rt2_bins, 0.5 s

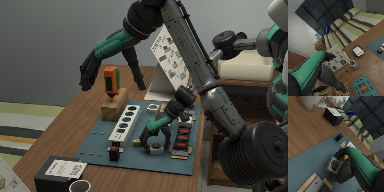R 478 -80 32, 1 0 -100, 96 27 1, 55, tips 15 11 125, 24 81 126, 6 81 126, -10 41 66, -21 39 60. L 496 299 462, 1 -1 -100, -100 0 -1, 96, tips 15 12 123, 21 -106 124, 4 -106 125, -13 -107 122, -28 -104 102. Base. Camera 287 948 775, 20 -87 -45, -98 -20 -3

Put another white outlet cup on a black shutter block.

0 128 128 128 128 128 128 170 128 130 128 128 125 127 128 125 127 128 128 128 128 128 128 128 128 128 128 128 128 0 128 128 128 128 128 128 128 128 128 128 128 128 128 128 128 128 128 128
